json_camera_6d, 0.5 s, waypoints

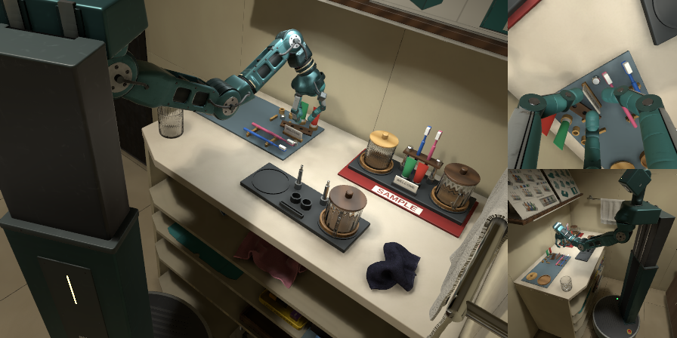R 154 -165 1316, -6 77 63, -98 -16 11, 28, tips 0 -22 152, 19 11 152, -20 11 153. Base. Camera 821, 8 -77 -63
{"arm": {"position": [0.154, -0.165, 1.316], "rotation": [-0.190, 0.613, -0.766, -0.980, -0.164, 0.113], "gripper": 0.028, "thumb": [0.000, -0.022, 0.152], "index": [0.019, 0.011, 0.152], "middle": [-0.020, 0.011, 0.153]}, "base": [0.000, 0.000, 0.000]}

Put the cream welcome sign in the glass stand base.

{"arm": {"position": [0.137, -0.156, 1.393], "rotation": [-0.161, 0.618, -0.769, -0.984, -0.160, 0.077], "gripper": 0.029, "thumb": [0.000, -0.022, 0.152], "index": [0.019, 0.011, 0.152], "middle": [-0.020, 0.011, 0.153]}, "base": [0.000, 0.000, 0.000]}
